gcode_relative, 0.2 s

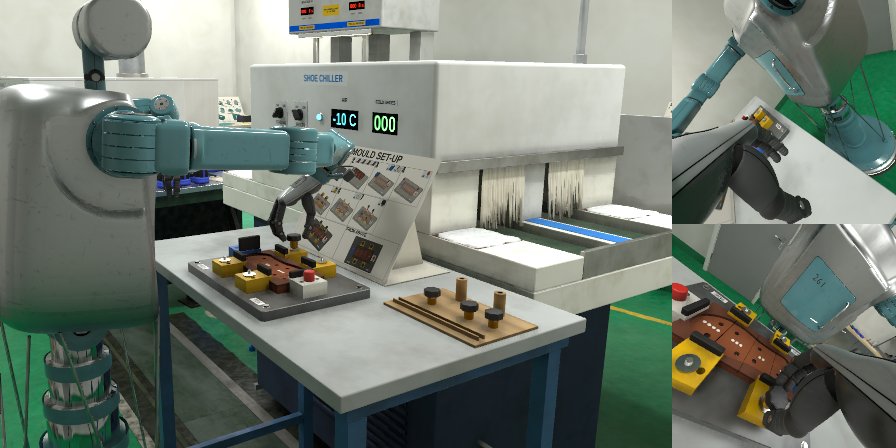R 481 -39 86, 0 2 -100, -97 24 1, 39, tips 15 20 124, 24 74 125, 7 74 125. L 315 321 153, 0 0 -100, 18 98 0, 64, tips 15 -7 124, 21 -87 126, 4 -86 125. Base. Camera -230 -1279 442, 54 81 -23, 83 -55 1

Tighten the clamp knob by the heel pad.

T1 G91 G1 X0.1 Y0.2 Z-0.2 A0.0 B-0.1 C25.3 S31.2
T1 M100 (thumb) -0.1 5.2 0.0
T1 M100 (index) 0.0 -6.3 0.1
T1 M100 (middle) 0.0 -5.0 0.0
T2 G91 G1 X0.0 Y0.0 Z0.0 A0.0 B0.0 C0.0 S64.6
